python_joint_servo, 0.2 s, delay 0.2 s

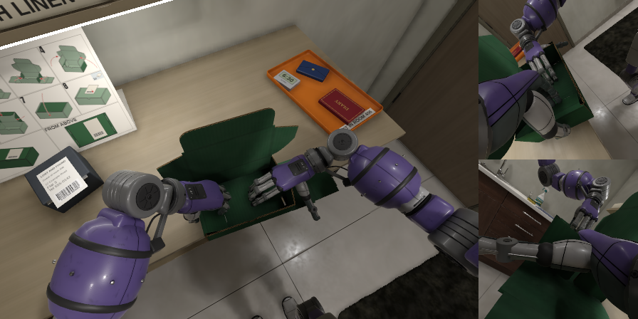R joints 26 25 -20 82 94 -74 -84, 394 -71 888, 4 49 -87, 4 87 50, 93, tips 114 -6 62, 21 102 125, 4 102 125, -12 97 122. L joints 50 36 -47 97 77 -80 -50, 408 94 948, 0 8 -100, 5 100 8, 44, tips 15 -18 124, 21 -76 125, 4 -77 125, -12 -77 121. Torso joints 528. Base. Camera 235 90 1500, 43 -20 -88, -45 -89 -1
right.servo_j([0.445, 0.442, -0.350, 1.439, 1.646, -1.285, -1.466])
right.gripper.move(0.093)
right.move_thumb(0.114, -0.006, 0.062)
right.move_index(0.021, 0.102, 0.125)
right.move_middle(0.004, 0.102, 0.125)
right.move_ring(-0.012, 0.097, 0.122)
left.servo_j([0.877, 0.625, -0.815, 1.700, 1.346, -1.400, -0.875])
left.gripper.move(0.044)
left.move_thumb(0.015, -0.018, 0.124)
left.move_index(0.021, -0.076, 0.125)
left.move_middle(0.004, -0.077, 0.125)
left.move_ring(-0.012, -0.077, 0.121)
torso.move(0.528)
base.move(0.000, 0.000, 0.000)

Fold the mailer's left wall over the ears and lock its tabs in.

right.servo_j([0.441, 0.432, -0.352, 1.416, 1.648, -1.283, -1.484])
right.gripper.move(0.094)
right.move_thumb(0.115, -0.005, 0.061)
right.move_index(0.022, 0.109, 0.122)
right.move_middle(0.004, 0.100, 0.125)
right.move_ring(-0.013, 0.097, 0.121)
left.servo_j([0.984, 0.542, -0.946, 1.678, 1.172, -1.528, -0.758])
left.gripper.move(0.043)
left.move_thumb(0.015, -0.018, 0.125)
left.move_index(0.021, -0.077, 0.125)
left.move_middle(0.004, -0.076, 0.126)
